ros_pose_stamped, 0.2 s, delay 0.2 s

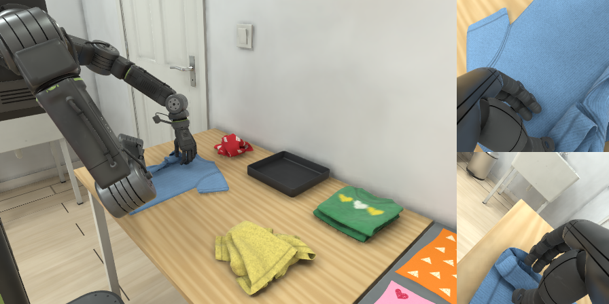R 260 70 790, -1 21 -98, -2 98 21, 28, tips 12 19 105, 18 60 105, 4 59 105, -11 60 102, -23 61 92. L 507 53 792, -2 37 -93, 3 93 37, 29, tips 13 -19 105, 18 -60 105, 3 -60 105, -10 -60 102, -23 -61 92. Base. Camera -44 -885 1311, 58 70 -42, 77 -64 -1
right_pose: {position: {x: 0.2598, y: 0.0704, z: 0.7903}, orientation: {x: 0.008, y: -0.994, z: -0.106, w: 0.005}}
right_gripper: {position: 0.0280}
right_thumb: {thumb_x: 0.0122, thumb_y: 0.0189, thumb_z: 0.1047}
right_index: {index_x: 0.0177, index_y: 0.0595, index_z: 0.1050}
right_middle: {middle_x: 0.0038, middle_y: 0.0595, middle_z: 0.1054}
right_ring: {ring_x: -0.0106, ring_y: 0.0601, ring_z: 0.1020}
right_little: {little_x: -0.0233, little_y: 0.0612, little_z: 0.0917}
left_pose: {position: {x: 0.5075, y: 0.0531, z: 0.7923}, orientation: {x: -0.013, y: -0.982, z: -0.189, w: 0.011}}
left_gripper: {position: 0.0287}
left_thumb: {thumb_x: 0.0127, thumb_y: -0.0186, thumb_z: 0.1047}
left_index: {index_x: 0.0176, index_y: -0.0596, index_z: 0.1052}
left_middle: {middle_x: 0.0030, middle_y: -0.0601, middle_z: 0.1051}
left_ring: {ring_x: -0.0104, ring_y: -0.0601, ring_z: 0.1024}
left_little: {little_x: -0.0235, little_y: -0.0612, little_z: 0.0917}
base: {forward: 0.0000, left: 0.0000, turn_left: 0.000}

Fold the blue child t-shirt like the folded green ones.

right_pose: {position: {x: 0.2606, y: 0.0592, z: 0.7894}, orientation: {x: 0.009, y: -1.000, z: -0.027, w: -0.001}}
right_thumb: {thumb_x: 0.0122, thumb_y: 0.0190, thumb_z: 0.1047}
right_index: {index_x: 0.0177, index_y: 0.0596, index_z: 0.1049}
right_middle: {middle_x: 0.0032, middle_y: 0.0604, middle_z: 0.1051}
right_ring: {ring_x: -0.0106, ring_y: 0.0602, ring_z: 0.1020}
right_little: {little_x: -0.0233, little_y: 0.0614, little_z: 0.0917}
left_pose: {position: {x: 0.5081, y: 0.0424, z: 0.7911}, orientation: {x: -0.014, y: -0.996, z: -0.086, w: 0.003}}
left_gripper: {position: 0.0286}
left_thumb: {thumb_x: 0.0130, thumb_y: -0.0187, thumb_z: 0.1045}
left_index: {index_x: 0.0177, index_y: -0.0603, index_z: 0.1051}
left_middle: {middle_x: 0.0035, middle_y: -0.0604, middle_z: 0.1053}
left_ring: {ring_x: -0.0103, ring_y: -0.0605, ring_z: 0.1024}
left_little: {little_x: -0.0234, little_y: -0.0614, little_z: 0.0917}
base: {forward: 0.0001, left: 0.0001, turn_left: 0.000}
